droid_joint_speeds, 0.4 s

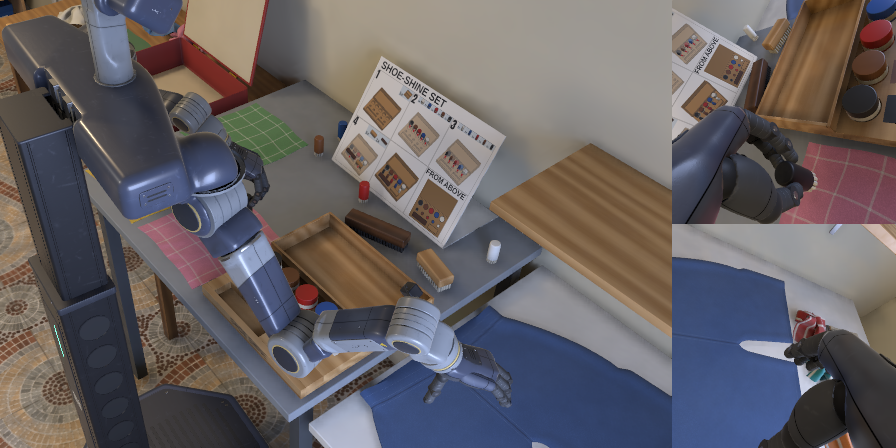R joints 71 45 3 86 26 -104 -36, 312 -635 213, 0 0 -100, 91 -41 0, 96, tips 15 -12 123, 21 106 124, 4 106 125, -13 107 122, -28 104 102. L joints 68 51 -115 136 28 -72 33, 305 72 128, 0 0 -100, -76 65 0, 19, tips 15 -29 124, 24 -62 125, 6 -64 125, -10 -43 56, -22 -42 51. Torso joints 664. Base. Camera -339 -1125 1290, 44 59 -67, 82 -57 4

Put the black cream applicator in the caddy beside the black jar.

[0.00, 0.00, 0.00, 0.00, 0.00, 0.00, 0.00, 0.00, 0.000, 0.000, 0.000, 0.000, 0.000, 0.000, 0.000, 0.000, 0.000, 0.000, 0.000, 0.000, 0.000, 0.000, 0.000, -0.80, -0.48, 0.04, -0.04, -0.52, -0.46, 0.25, 0.96, 0.000, 0.000, 0.000, 0.000, 0.000, 0.000, 0.000, 0.000, 0.000, 0.000, 0.000, 0.000, 0.000, 0.000, 0.000, 0.000, 0.000, 0.000, 0.000]
